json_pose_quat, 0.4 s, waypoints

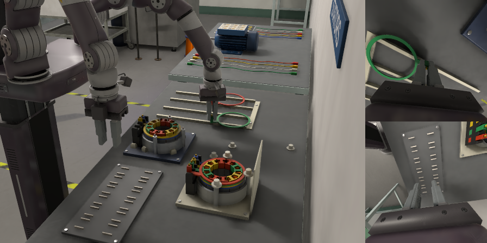R 397 -343 189, 0 0 -100, 100 0 0, 30. L 547 178 30, 0 0 -100, -94 -34 0, 11. Base. Camera 836 -1114 687, -27 85 -46, 96 30 -1
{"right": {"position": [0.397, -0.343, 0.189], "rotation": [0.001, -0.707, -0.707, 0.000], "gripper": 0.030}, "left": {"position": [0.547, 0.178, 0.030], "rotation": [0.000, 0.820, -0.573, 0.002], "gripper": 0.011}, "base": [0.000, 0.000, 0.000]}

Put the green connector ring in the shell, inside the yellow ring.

{"right": {"rotation": [-0.005, -0.708, -0.706, 0.000]}, "left": {"position": [0.508, 0.138, 0.063], "rotation": [0.000, 0.820, -0.573, 0.003], "gripper": 0.007}}
